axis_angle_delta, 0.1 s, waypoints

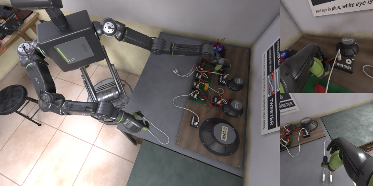R 567 220 122, -25 60 -76, 97 20 -15, 11, tips 18 28 107, 18 65 107, 7 44 74, -10 40 66, -22 39 59. L 450 806 12, 40 4 -91, -4 -100 -6, 8, tips 18 -30 106, 18 -64 108, 6 -43 73, -10 -40 64, -22 -40 58. Base. Camera 775 176 807, -46 9 -88, 36 93 -9

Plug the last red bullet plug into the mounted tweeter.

right position: 0.0 0.0 0.0; rotation: -0.03 0.84 0.54 0.6; gripper: 1.2; thumb: 0.0 0.0 0.0; index: 0.0 0.0 0.0; middle: 0.0 0.0 -0.1; ring: 0.0 0.0 0.0; little: 0.1 0.0 0.0
left position: 0.4 -0.1 -0.6; rotation: 0.04 0.99 -0.16 0.1; gripper: 0.1; thumb: 0.0 -0.5 0.0; index: 0.0 0.5 0.0; middle: 0.0 0.0 0.0; ring: 0.0 0.0 0.1; little: 0.0 0.0 0.1
base: 0.0 0.0 -0.1
